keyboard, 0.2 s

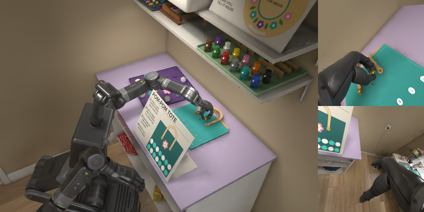R -155 1017 619, 0 100 0, 100 0 -6, 96, tips 15 -12 123, 21 106 124, 4 106 125, -13 107 122, -28 104 102. L 251 1186 1163, 0 100 0, -97 -1 -23, 7, tips 15 -35 124, 25 -57 125, 7 -58 125, -10 -42 57, -22 -41 51. Base. Camera 2060, -2 68 73, 100 3 0

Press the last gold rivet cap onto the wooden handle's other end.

L> d6 s5 x7
